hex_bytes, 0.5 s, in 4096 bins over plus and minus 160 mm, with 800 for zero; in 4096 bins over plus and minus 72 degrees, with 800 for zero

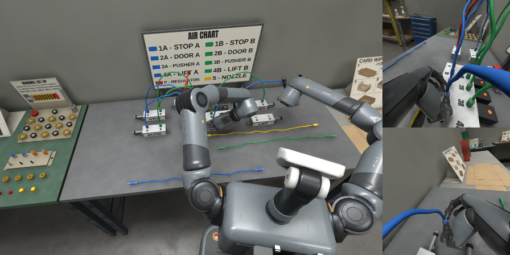R 467 748 804, -20 74 65, 98 16 12, 1, tips 17 33 108, 25 57 109, 6 45 63, -14 44 55. L 90 806 705, -29 77 57, 80 -12 58, 2, tips 17 -32 108, 25 -56 108, 6 -46 63, -14 -43 57. Base. Camera 854, -2 77 64, 100 3 0

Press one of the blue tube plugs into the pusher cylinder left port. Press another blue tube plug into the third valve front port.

800800800800800800FF080080080080080080080080080080080080082C8147C47FD80B7FBE9D7D892887480E6EE89C800803817800800800800800800
